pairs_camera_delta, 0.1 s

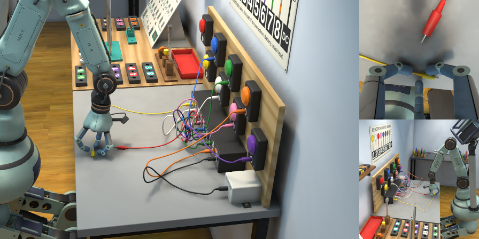R -281 104 1707, -20 89 41, -8 40 -91, 29, tips 0 -23 133, 20 11 133, -20 11 132. Base. Camera 988, 4 -86 -52

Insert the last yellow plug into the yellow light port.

position x=+0 y=+4 z=+3 rotation rx=+0.0 ry=+0.1 rz=-0.1 grip=+1 index index_x=+0 index_y=+0 index_z=+0 middle middle_x=+0 middle_y=+0 middle_z=+0 | base forward=+0 left=+0 turn_left=+0.0
